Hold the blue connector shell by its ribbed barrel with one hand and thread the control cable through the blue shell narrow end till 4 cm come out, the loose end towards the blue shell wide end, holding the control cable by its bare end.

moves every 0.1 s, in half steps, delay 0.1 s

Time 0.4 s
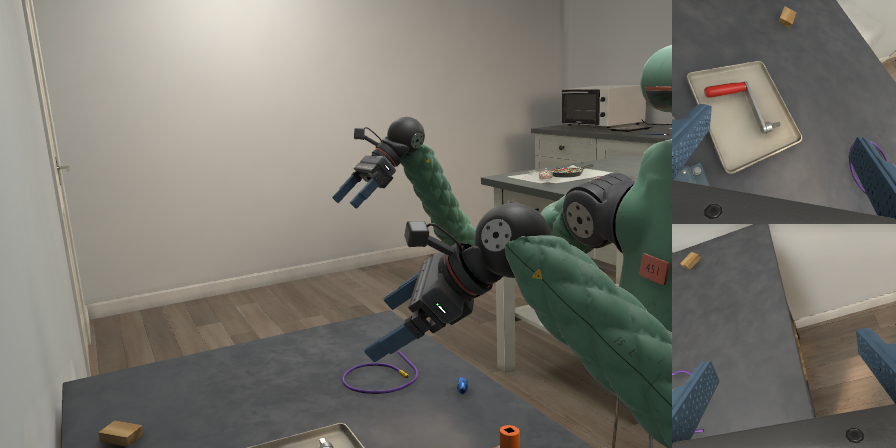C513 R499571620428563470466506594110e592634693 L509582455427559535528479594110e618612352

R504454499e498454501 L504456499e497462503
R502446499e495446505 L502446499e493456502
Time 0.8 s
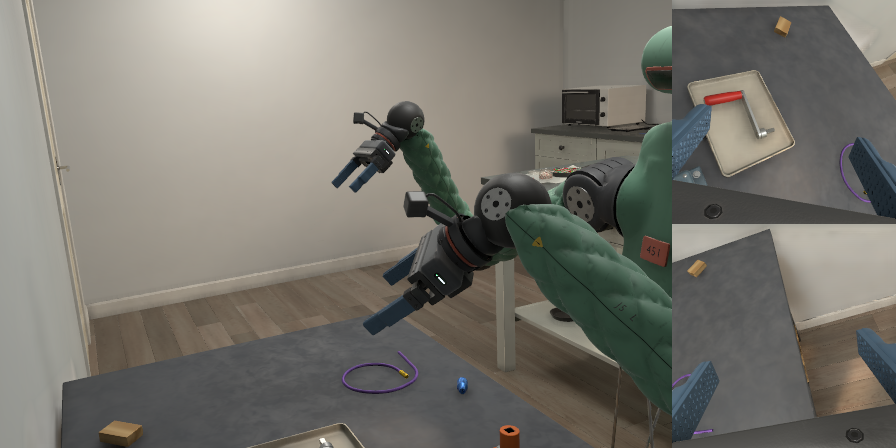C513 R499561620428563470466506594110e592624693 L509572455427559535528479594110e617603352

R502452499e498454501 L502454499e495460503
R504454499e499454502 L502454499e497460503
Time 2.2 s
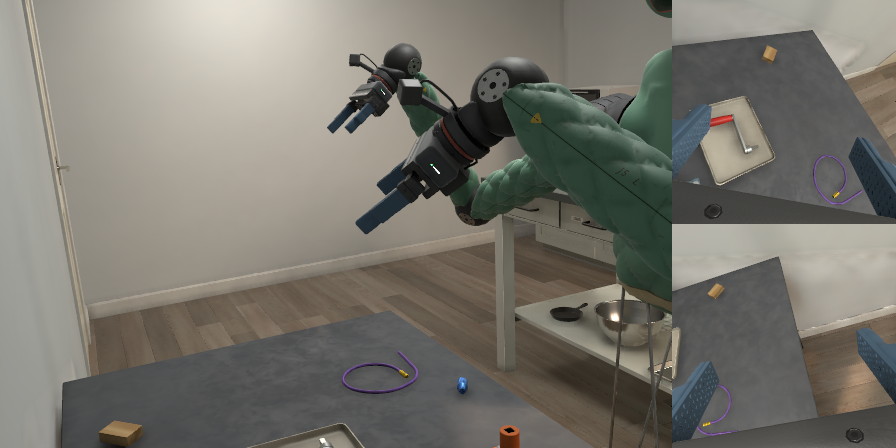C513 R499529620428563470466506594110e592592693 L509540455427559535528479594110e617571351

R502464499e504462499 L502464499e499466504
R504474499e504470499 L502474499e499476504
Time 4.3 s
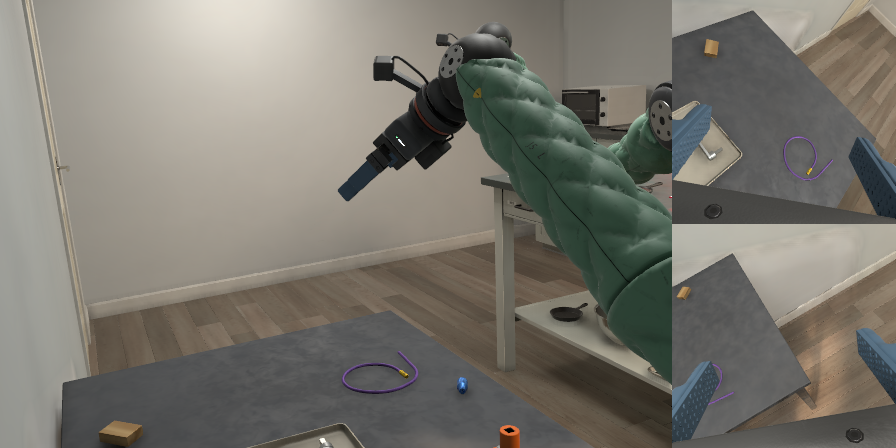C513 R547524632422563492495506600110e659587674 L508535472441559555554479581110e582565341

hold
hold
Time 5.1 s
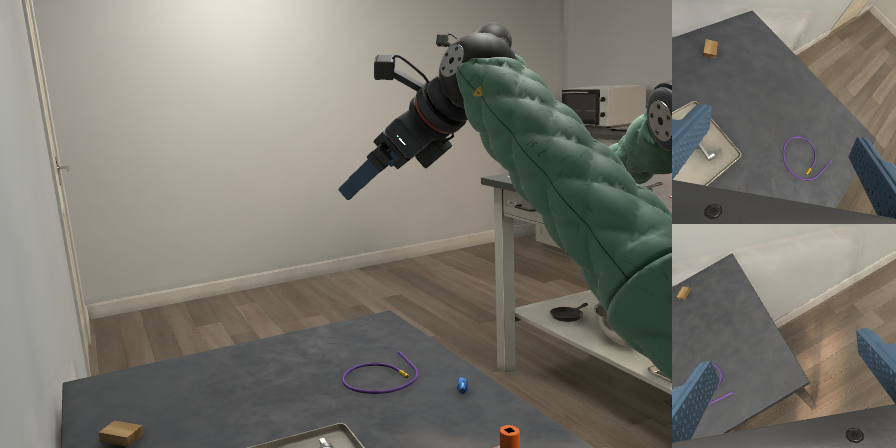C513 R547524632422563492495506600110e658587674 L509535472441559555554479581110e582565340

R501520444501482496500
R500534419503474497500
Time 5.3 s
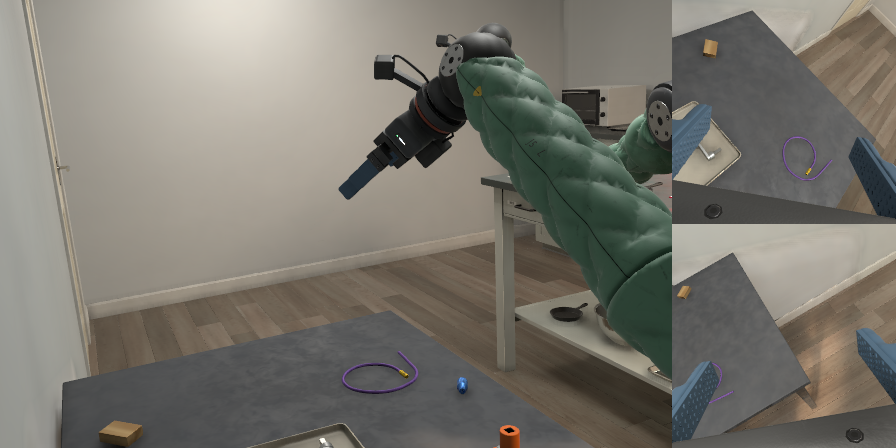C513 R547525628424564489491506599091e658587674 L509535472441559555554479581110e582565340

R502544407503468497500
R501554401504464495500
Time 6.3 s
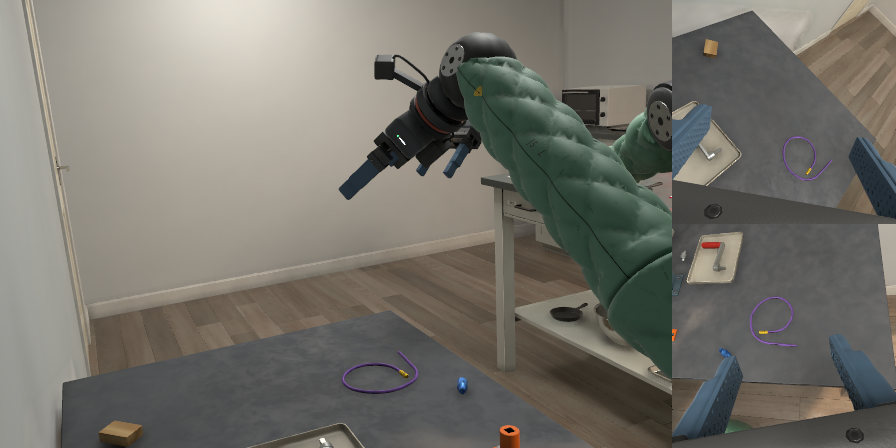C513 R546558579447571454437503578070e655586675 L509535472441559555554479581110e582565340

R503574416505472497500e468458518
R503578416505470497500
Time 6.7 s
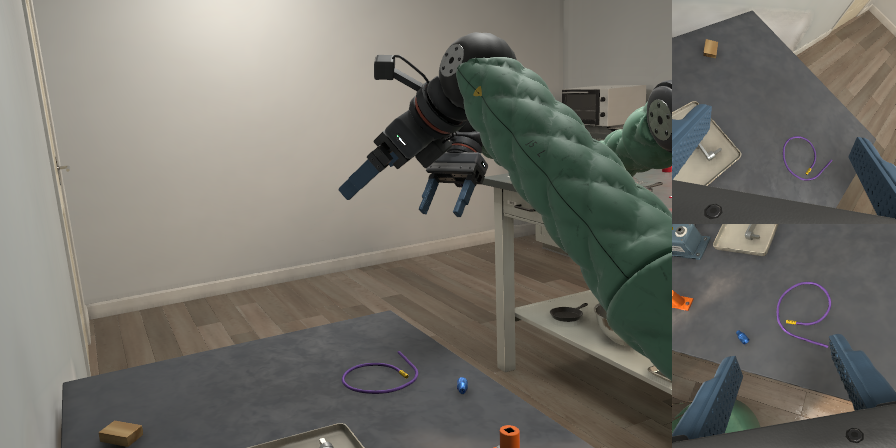C513 R546575561459574446422502562070e648578677 L509535472441559555554479581110e582565340

R504582422504474499500e437534474
R501584423504472499500e435568457
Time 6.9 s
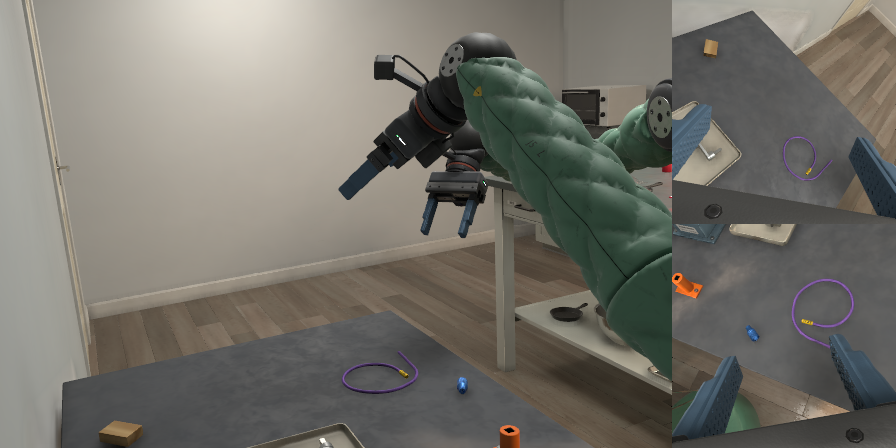C513 R546584553465575444416502554070e642581675 L509535472441559555554479581110e582565340

R502584426504472499500
R502584426504474499500
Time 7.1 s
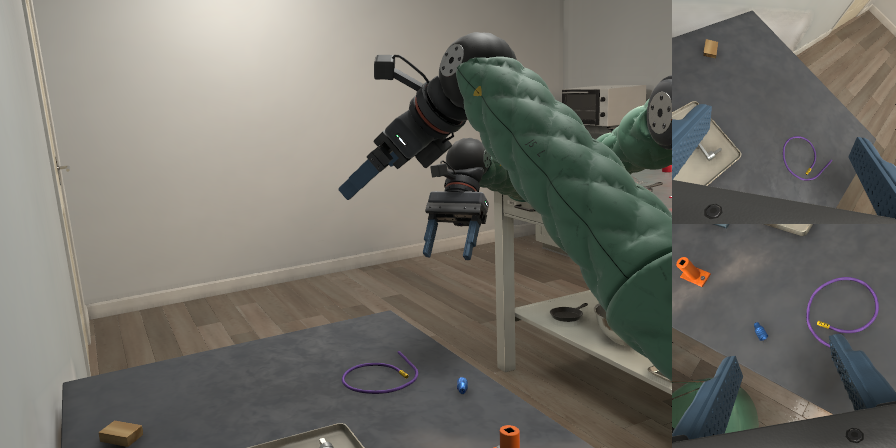C513 R546593546471576441411501546070e637589670 L509535472441559555554479581110e582565341

R502584426506476500500
R503578432504478499500
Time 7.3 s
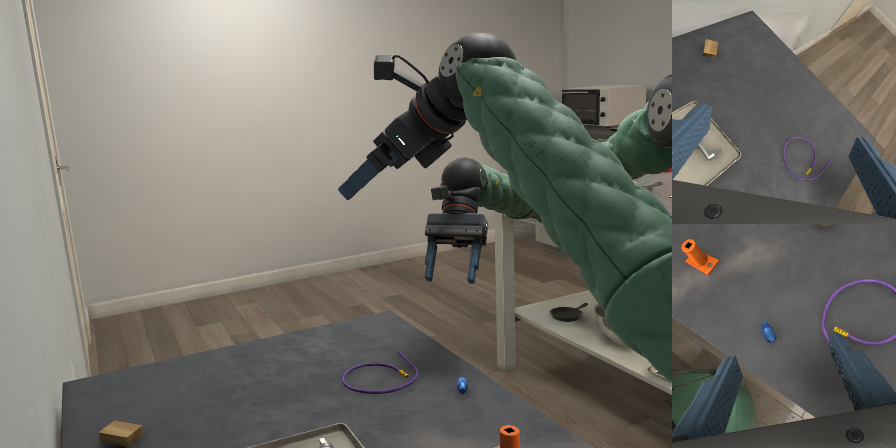C513 R546603538477577440407501537070e632597664 L509535472441559555554479581110e582565341

R505572439504478501500
R504558451504482501500
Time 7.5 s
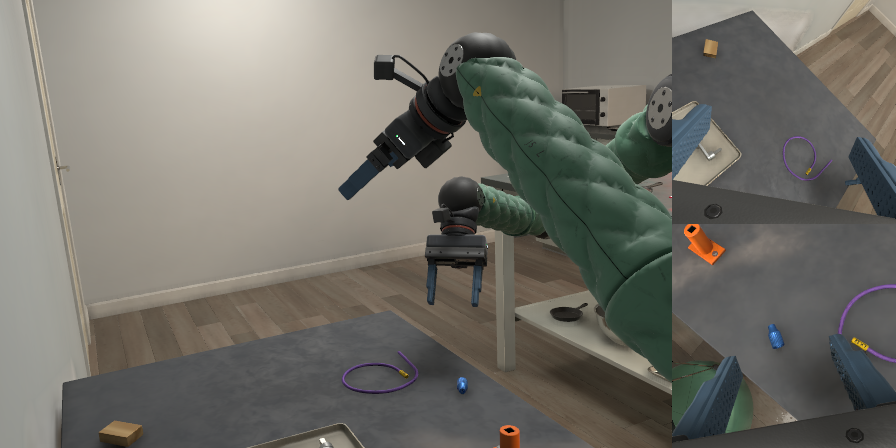C513 R546611531482578440404501529070e629604659 L509535472441559555554479581110e582565341

R502542465502488501500
R503520482
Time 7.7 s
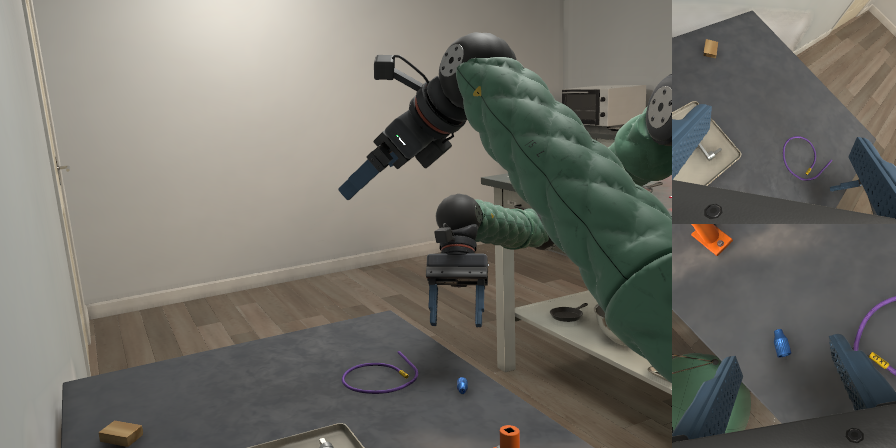C513 R546617526485579440403500523070e627608656 L509535472441559555554479581110e582565341

R504506493
hold
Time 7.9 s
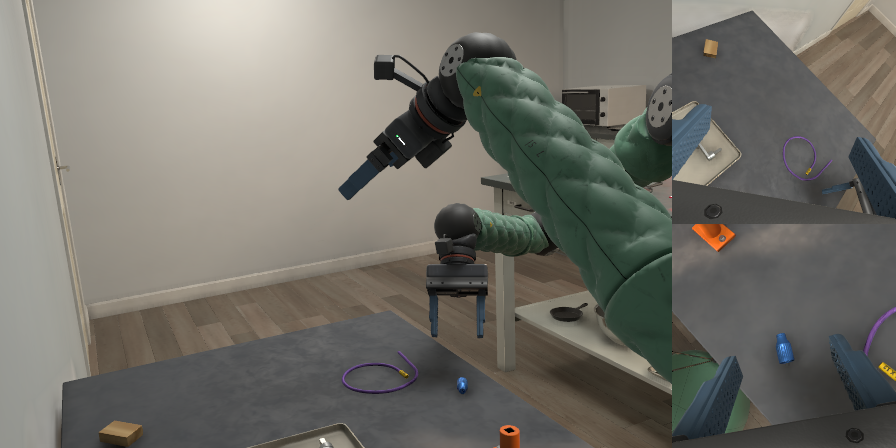C513 R546619525486578439402500522070e627608655 L509535472441559555554479581110e582565341

hold
hold
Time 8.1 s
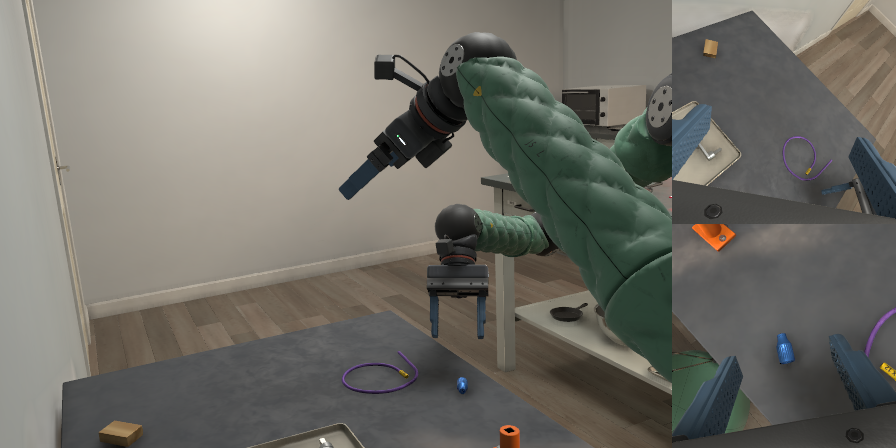C513 R546619525486578440402500522070e627608655 L509535472441559555554479581110e582565341

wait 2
R502494499
hold
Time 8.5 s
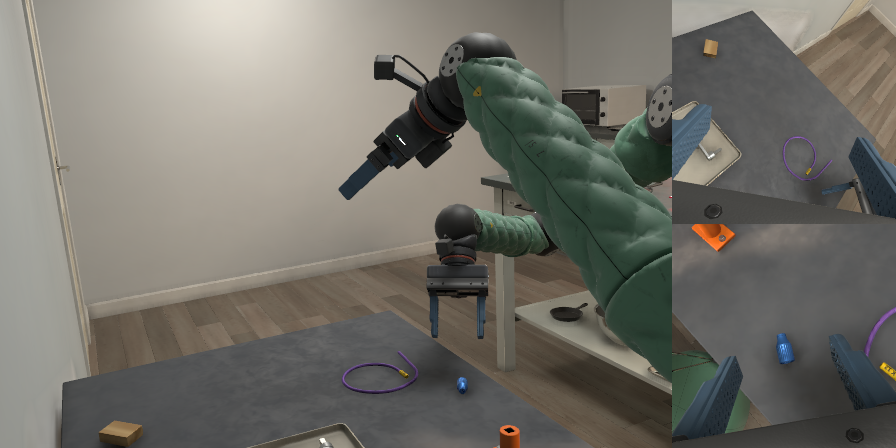C513 R546619525486578440402500522070e627608655 L509535472441559555554479581110e582565341

hold
hold
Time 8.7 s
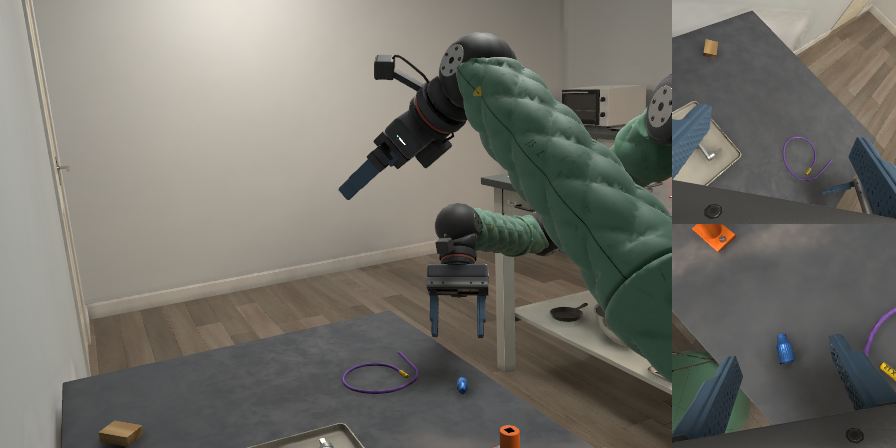C513 R546619525486578440402500522070e627608655 L509535472441559555554479581110e582565341

R504518487502496501466
R503542474502494501500
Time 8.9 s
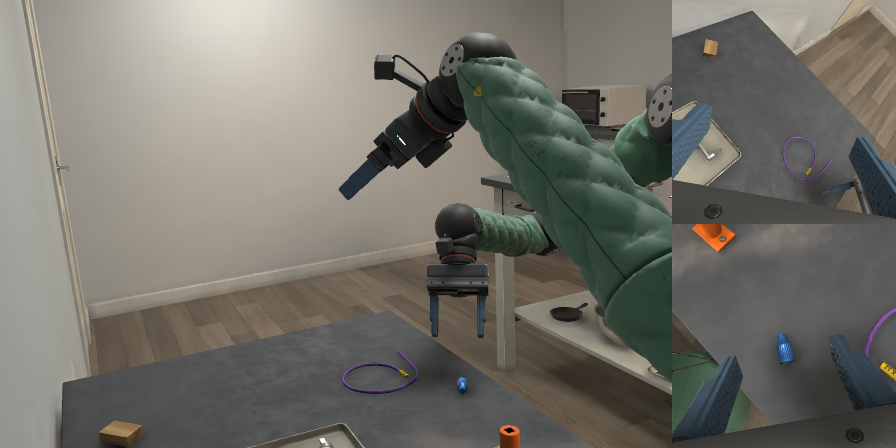C513 R546620524487579440402500521070e627609654 L509535472441559555554479581110e582565341

R504568470500494500500
R506582473500496500500
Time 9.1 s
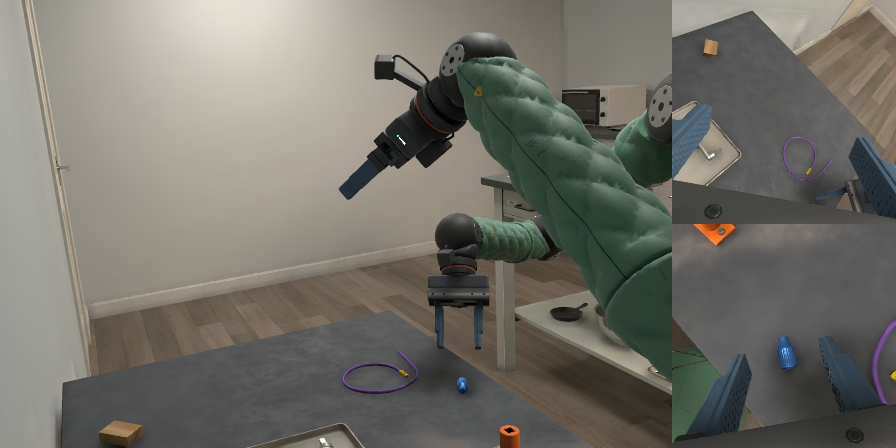C513 R546627521488579440402500519036e627613652 L509535472441559555554479581110e582565341

R505576483
R504550495
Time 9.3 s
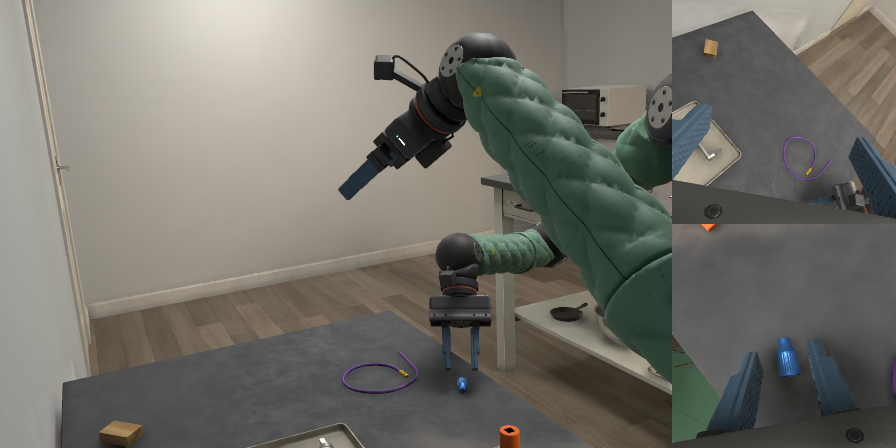C513 R547636519489579440402500518036e629616650 L509535472441559555554479581110e582565341

R502532501
R502516499
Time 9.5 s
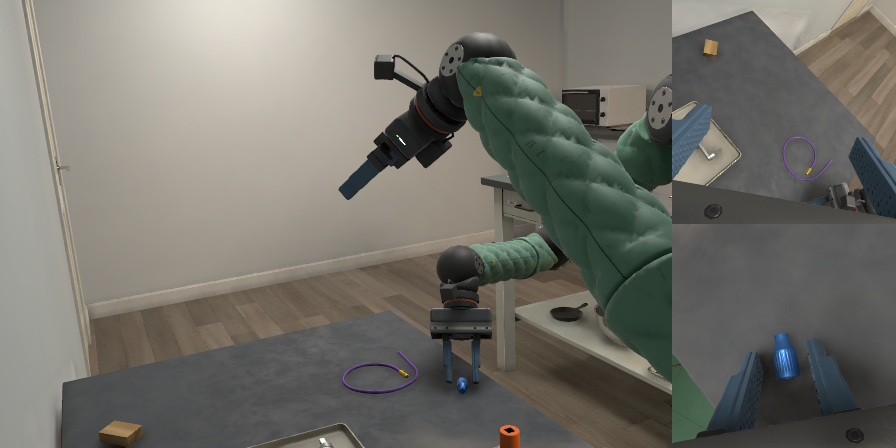C513 R547640519489579439402500518036e630617649 L509535472441559555554479581110e582565341

R502506499
hold
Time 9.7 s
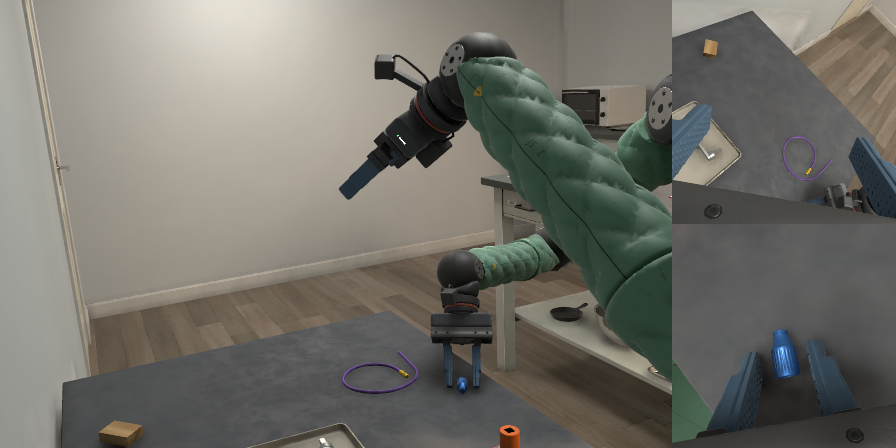C513 R547641519489579439402500518036e631617649 L509535472441559555554479581110e582565341

hold
R502500501500500500464
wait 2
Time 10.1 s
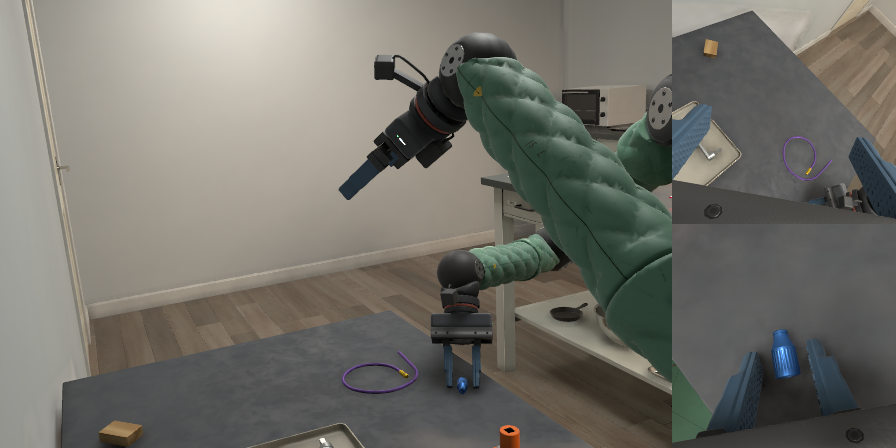C513 R547641519489579439402500518035e631617649 L509535472441559555554479581110e582565341

hold
R501500498
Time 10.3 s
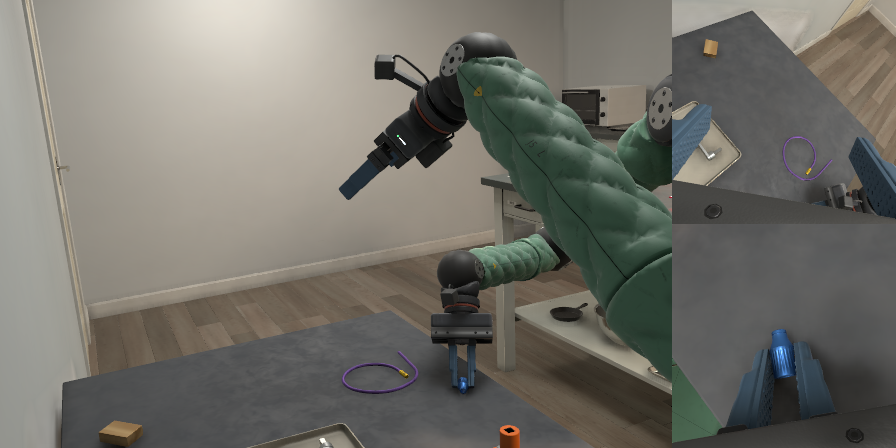C513 R547641519489579439402500518018e631617649 L509535472441559555554479581110e582565341

hold
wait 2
R499476502502498501500e487502494 L508508517498506499460
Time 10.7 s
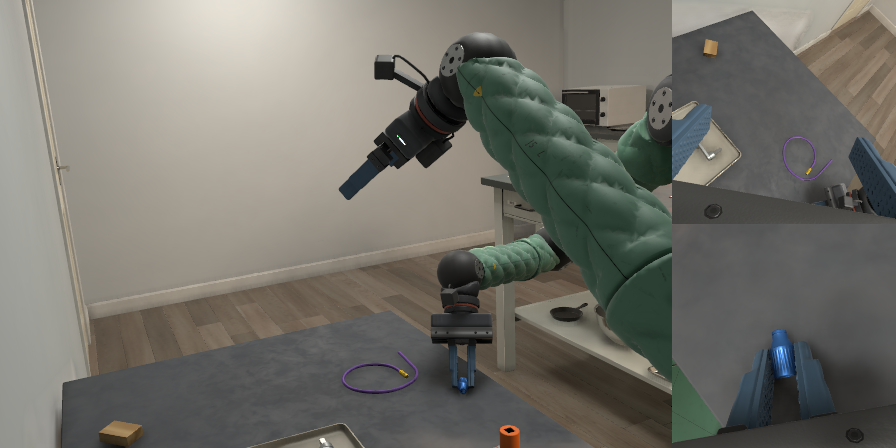C513 R547641519489579439402500518018e631617649 L509535472441559555554479581110e582565341

R495452509502496501500 L512522537496514499460
R488440526500490500500 L516540561494522500460
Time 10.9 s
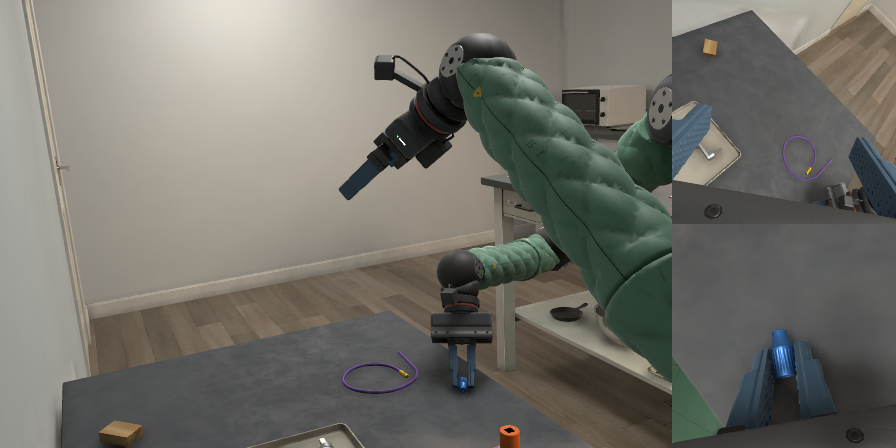C513 R547638519489579440401500517018e629616650 L509536474443560556557480580093e580566343

R482444543500484500500 L522554577492528500468
R478460556500478500500 L525564586490532499500
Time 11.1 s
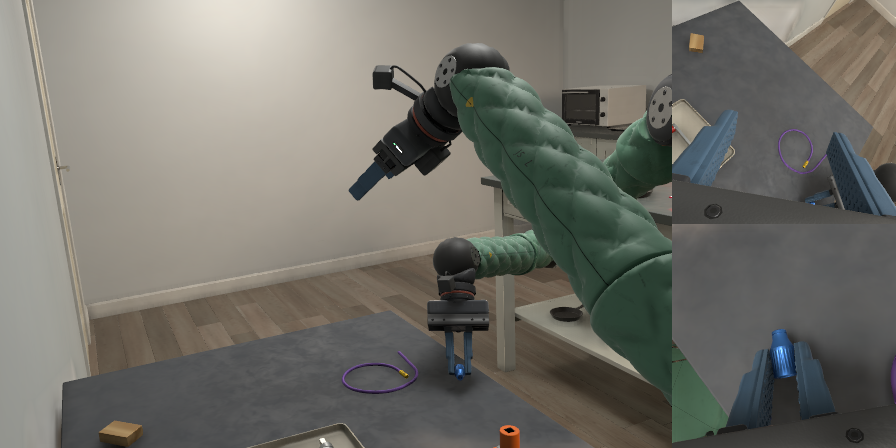C513 R545632522492579439401500513018e627611653 L511541481448561559563482575057e577568347

R474474563500476500500 L525568586489532501500
R471486565498476499500 L525570580491530502500
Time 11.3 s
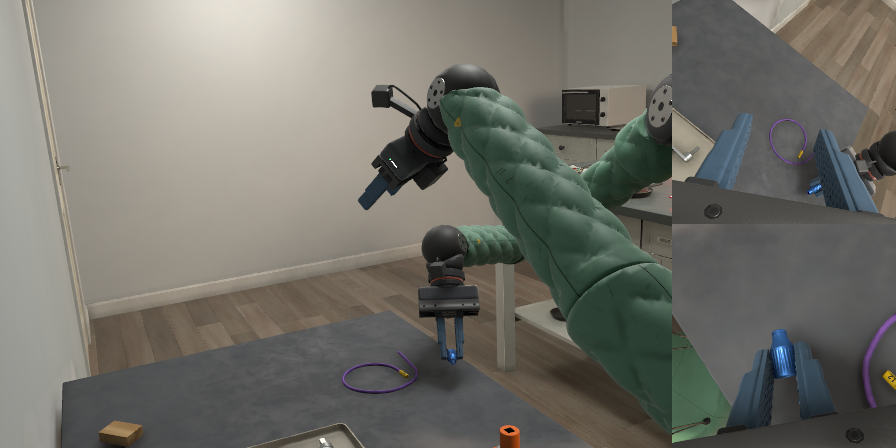C513 R542629529497579439400500505018e626606657 L513549491455564562572485568050e574571352

R471490565500476500500 L524574576493530502500
R472492563500476500500 L523578573493528502500e483544553
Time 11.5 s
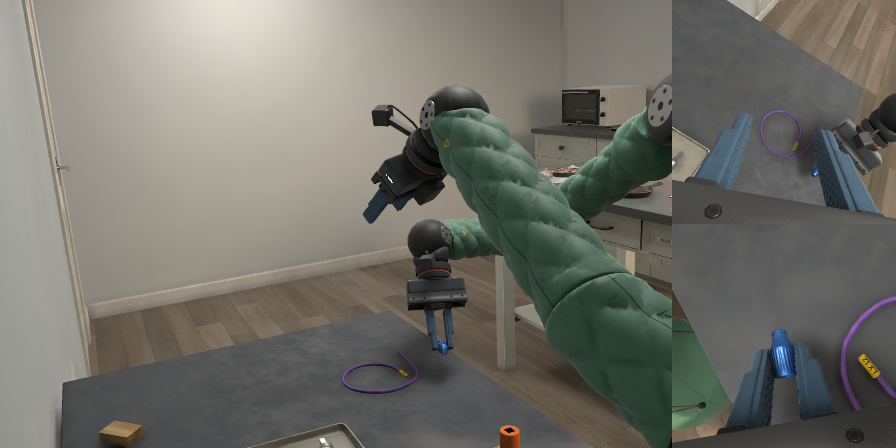C513 R539628536503579438400500496018e625602659 L515557499462566565579487560050e572574356

R474496561500476500500 L521580571491528502500
R474498561500476500500 L521582571491526502500
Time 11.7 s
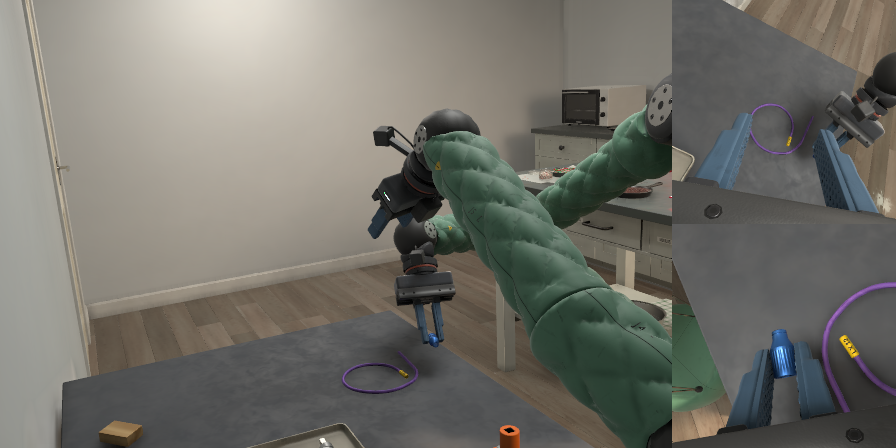C513 R536627543508579439401500487018e624599661 L518565507468567567585489552050e570578362

R475500559502476501500e480494496 L522582569493526502500
R476502556502478501500 L519582564495524503500
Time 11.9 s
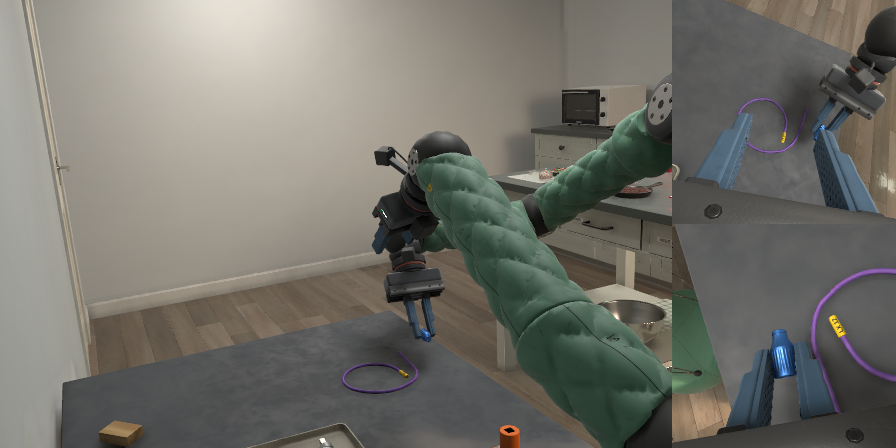C513 R533627550513578440402500478018e623597661 L520575515474569567590492544050e569581367

R476502554502480501500 L520584562495524503500e485520544
R481502546500484500500 L518572553495520503500e469458520
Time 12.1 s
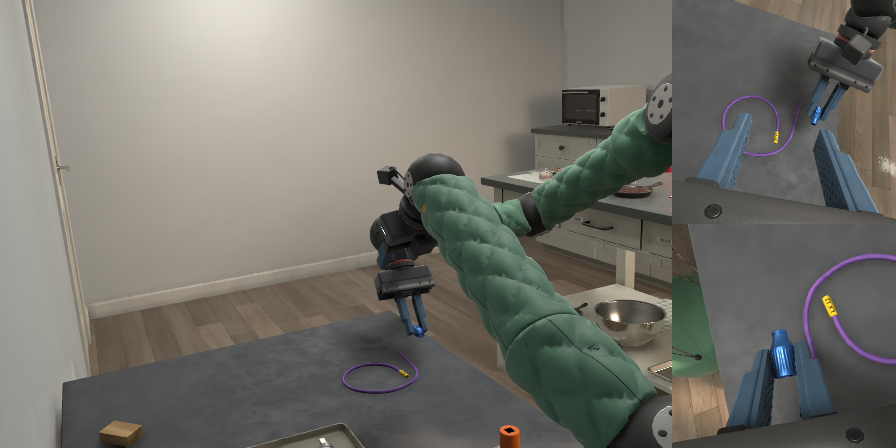C513 R530628556518579441404500470018e622596662 L521584522480571568593493535050e568584371

R485504539500486500500 L517562544495516503500e451394505
R486504535502486501500 L512556537495514503500e445364505
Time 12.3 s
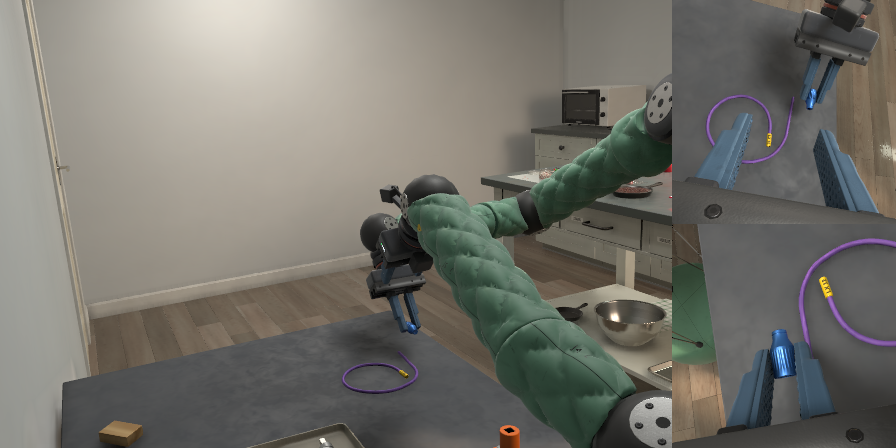C513 R528629561521579442406500465018e621595662 L523592528484572568596495529050e563574372

R486502534502486501500 L512556537497514503500e444356521
R486502534500486500500 L512556537497514503500e445350540
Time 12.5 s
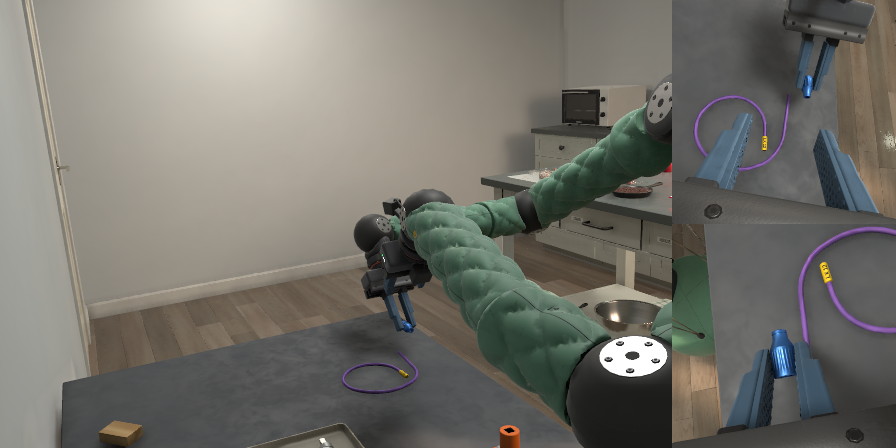C513 R526629565524579444408500460018e620595662 L524599533486573567597496524050e557559373

R486504534500488500500 L513558535495514503500e446340559
R487502530500488500500 L512554532496514501500e452348582
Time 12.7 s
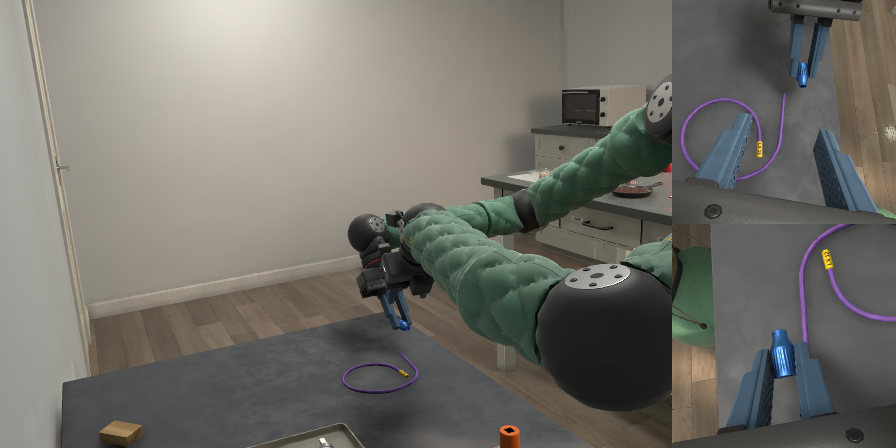C513 R524630568527579445410500456018e619594662 L525605537489573567598498518050e551542379

R490500528502490501500e480504488 L512552530496512501500e459352599
R490498526502490501500e480506490 L513548529497512503500e465344623
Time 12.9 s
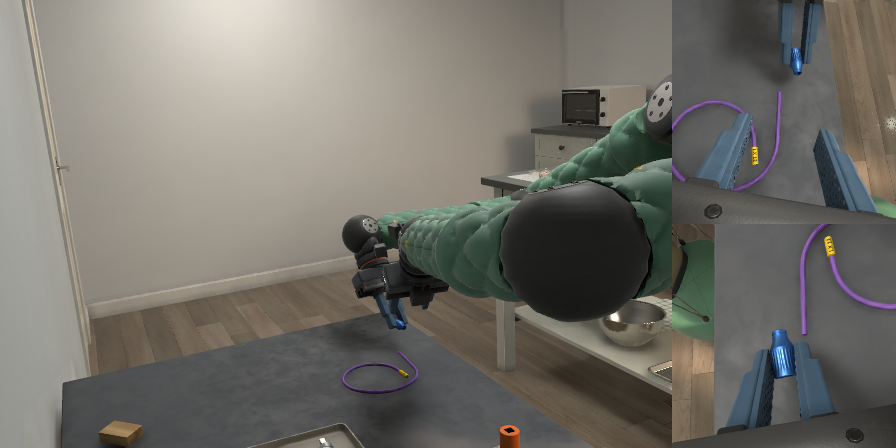C513 R523630572530578446412500452018e618593661 L526611541492574567599498514050e547526388

R491500524500490500500 L513550527497510503500e476344649
R490492522500492500500 L509532521497508503500e490358653
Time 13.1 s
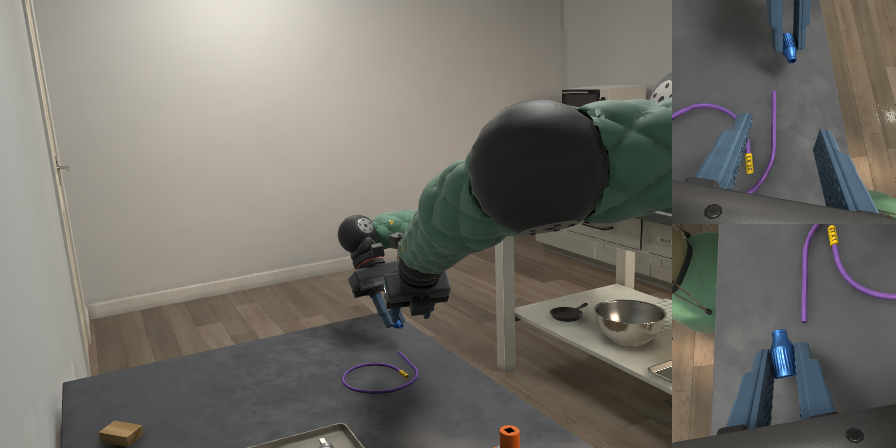C513 R521631574532579447414500449018e617593661 L527617544494575566600499509050e545508403

L506520508e497426597
R502496501 Le498486535
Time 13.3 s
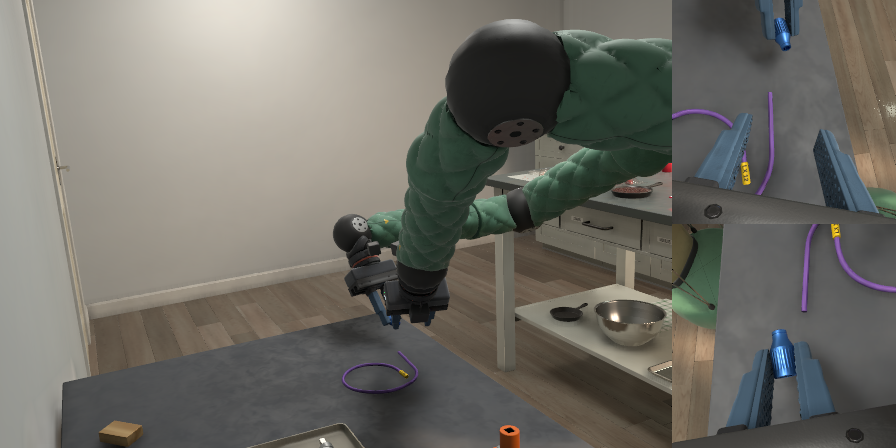C513 R520631577533579448416500446018e616593661 L527621546496575566600500507050e545496415

hold
hold
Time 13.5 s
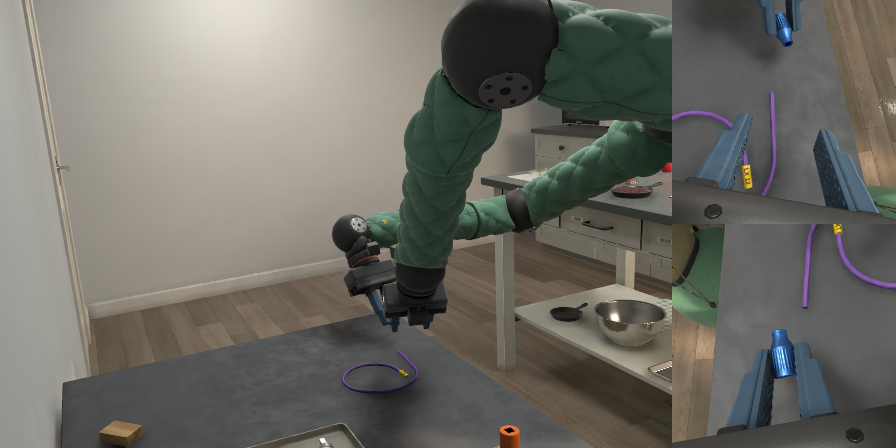C513 R520631577533579448416500446018e616593661 L527621546496575566600500507050e545495415

hold
hold
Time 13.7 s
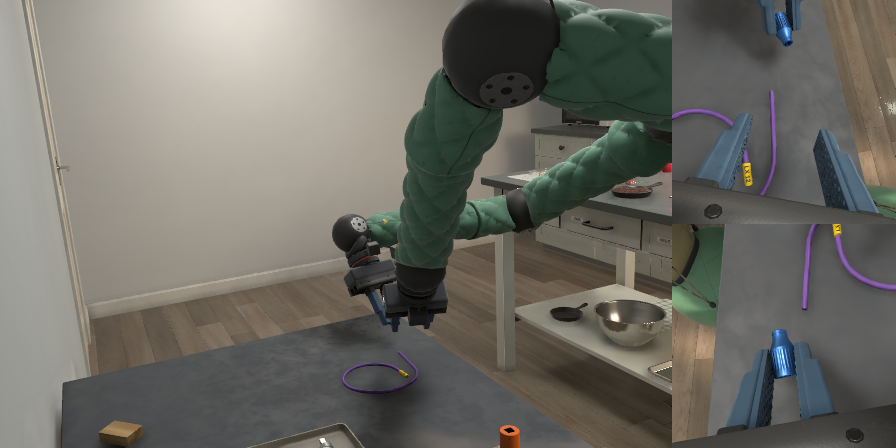C513 R520631576533579448416500446018e616593661 L527621545496575566600500507050e545496415

R503498503
L510498501
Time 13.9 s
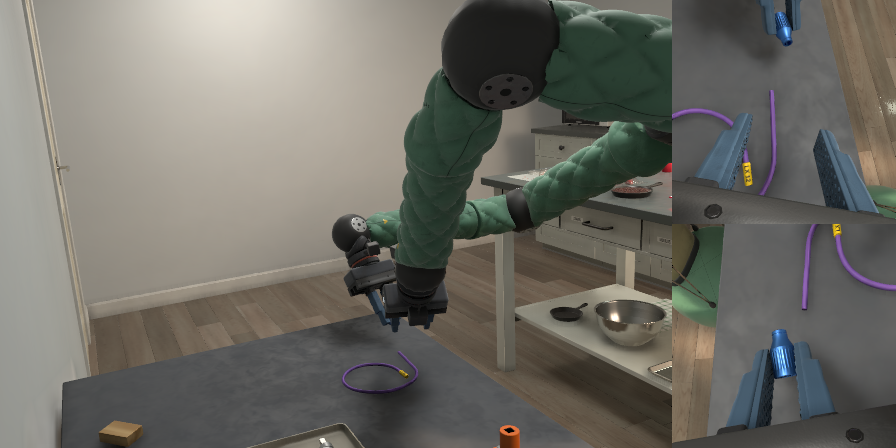C513 R520631577533579448416500446018e616593661 L527621546496575566600500507050e545496416

hold
hold
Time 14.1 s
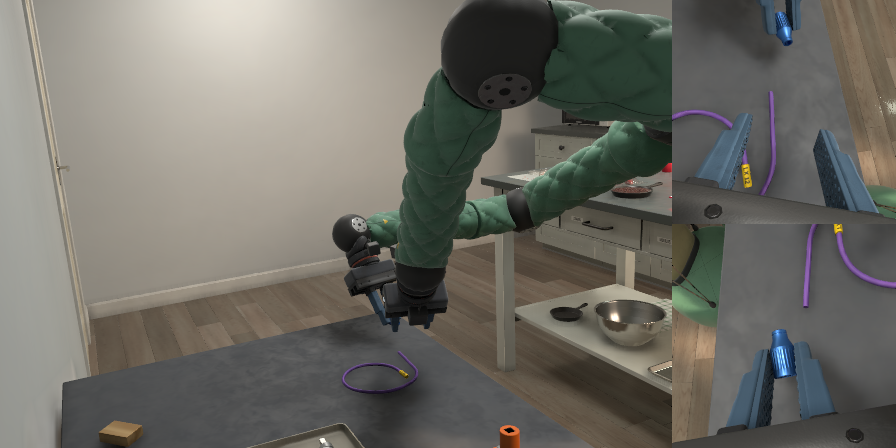C513 R520631577533579448415500447018e616593661 L527621546496575565600500507050e545495416

hold
L509502498500500500463
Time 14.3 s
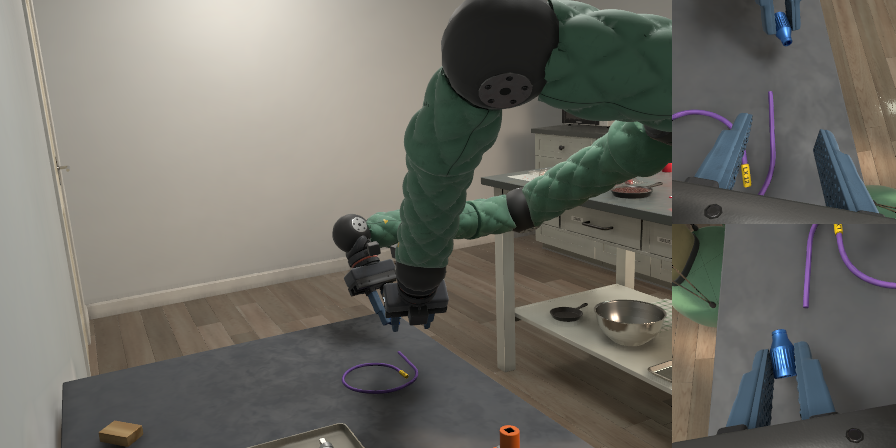C513 R520631577533579448416500447018e616593661 L527621546496575566600500507050e545496416

L510514495500498500500
L510526488500496500500e494516515
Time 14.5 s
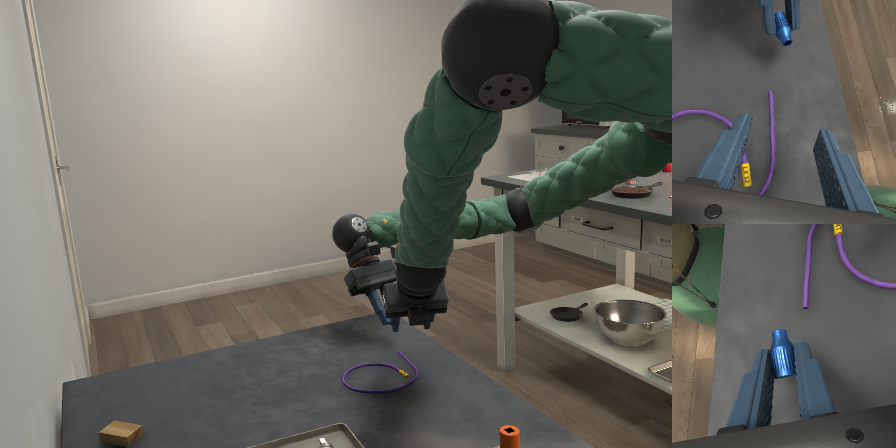C513 R520631577533579448416500446018e616593661 L527622546496575565600500507044e545496416

L509538484500494500500e491532510
R502498499 L511560482502494501500e487574488
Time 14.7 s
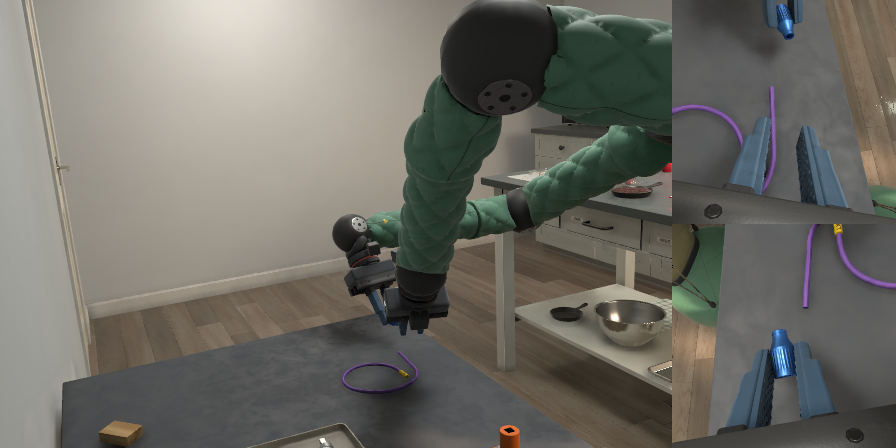C513 R520631577533579448416500447018e616593661 L527625545495576565600500508013e544501413

L513574485502496501500
L509562490
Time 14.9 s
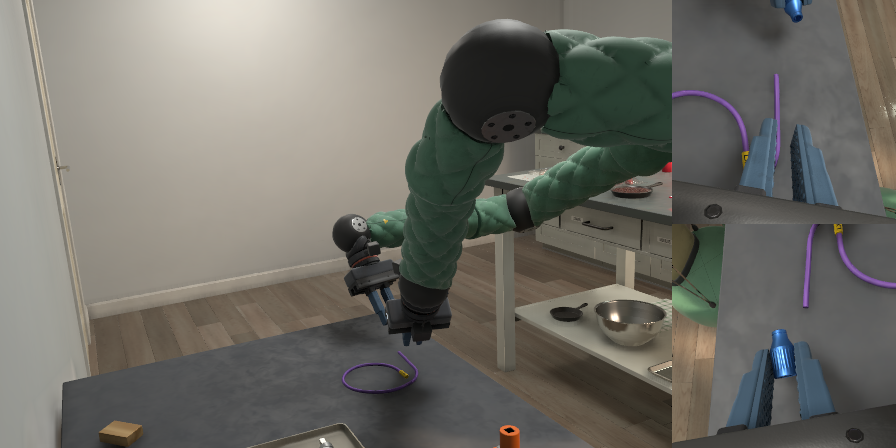C513 R520631577533579448416500446018e616593661 L528632543493575566599500510013e543513409

L505542497
L504524501
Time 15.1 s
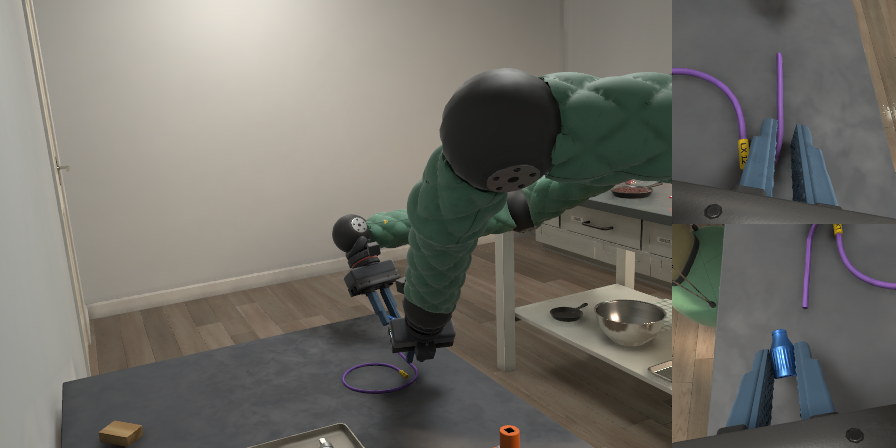C513 R520631577533579448416500446018e616593661 L528638542493575566599500511013e543518408

L506514500
hold
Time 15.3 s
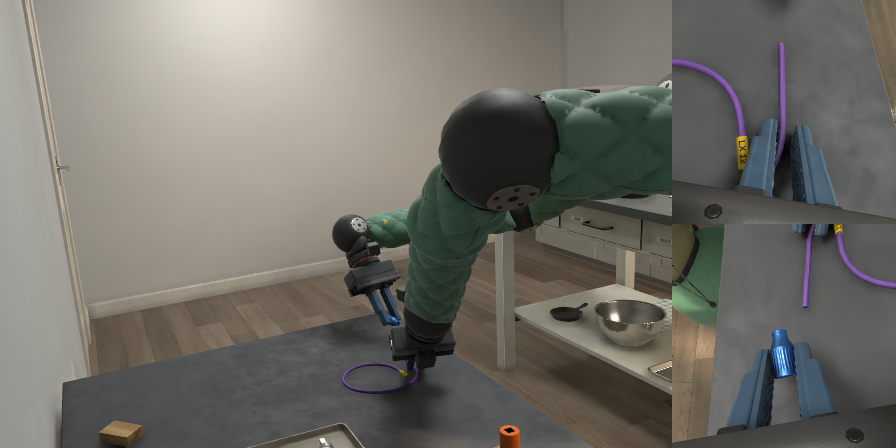C513 R520631577533579448416500447018e616593661 L528641542493575566599500511013e543520408

L505502497
L505502497498498499500
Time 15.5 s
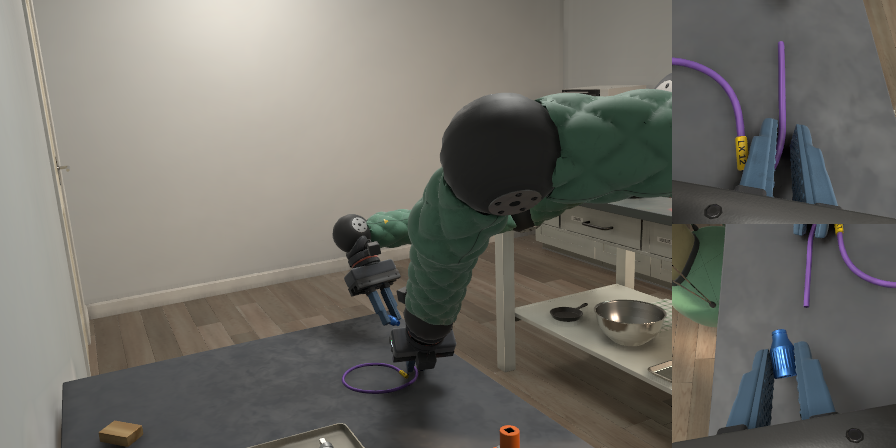C513 R521631577533579448416500447018e616593661 L528641542493575566599500511013e543521407

L505502497498498499487
hold
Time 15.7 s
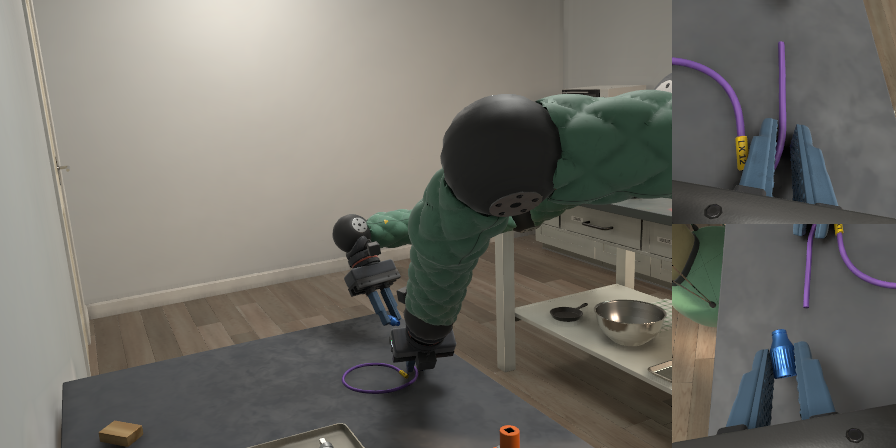C513 R521631577533579448416500446018e616593661 L528641542492575565599500512013e543521407

hold
hold
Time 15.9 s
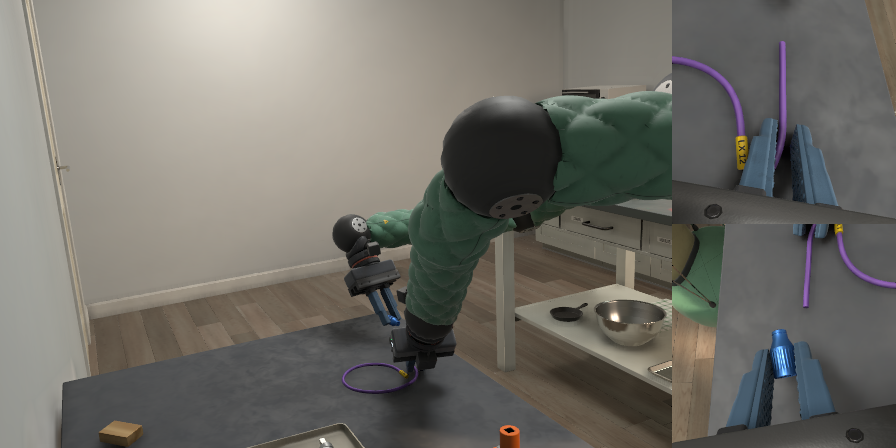C513 R521631577533579448416500446018e616593661 L529641542492575566599500512005e543521407

hold
hold
hold
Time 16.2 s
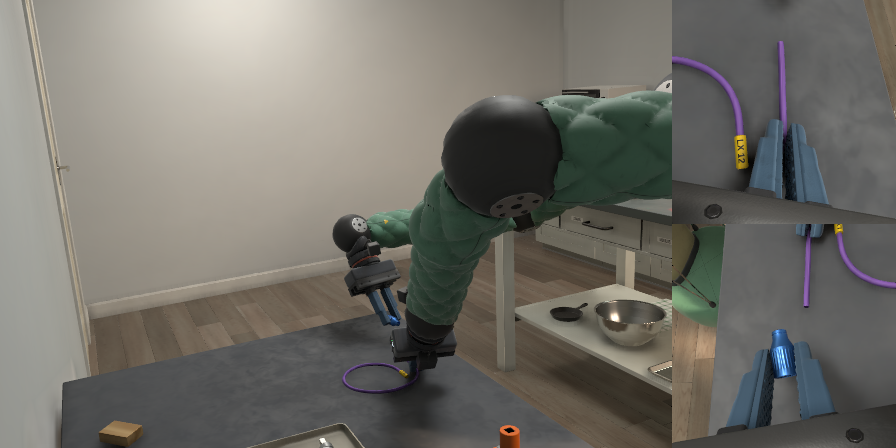C513 R520631577533579448416500446018e616593661 L529641542492575566599500512005e543521407

hold
R504498495 L502482499
R506502493 L502464499500496500500
